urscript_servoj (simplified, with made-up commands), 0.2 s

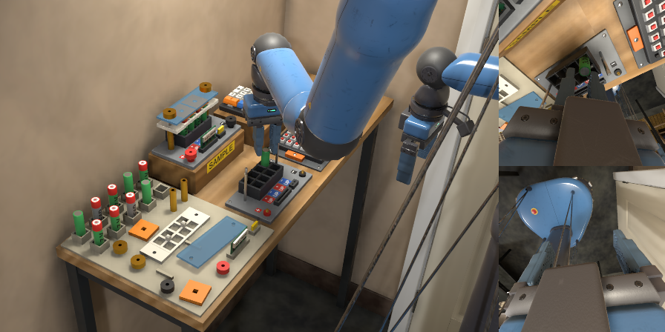R joints 1 -47 129 0 -82 -1, 151 -217 98, 0 0 -100, 0 -100 0, 94. L joints -41 18 73 0 -90 0, 434 -92 90, 1 -1 -100, -65 -76 0, 23. Torso joints 833. Base. Camera -169 864 876, 45 -67 -60, -82 -58 3
right: servoj([0.0100, -0.8176, 2.2520, 0.0000, -1.4338, -0.0091])
right: rq_move(0)
left: servoj([-0.7137, 0.3159, 1.2749, 0.0036, -1.5787, 0.0087])
left: rq_move(192)
set_torso([0.833])
set_base([0.000, 0.000, 0.0000])

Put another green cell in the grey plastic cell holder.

right: servoj([0.0022, -0.8174, 2.2522, -0.0005, -1.4344, -0.0012])
left: servoj([-0.6552, 0.2769, 1.3807, 0.0038, -1.6454, 0.0203])
left: rq_move(176)
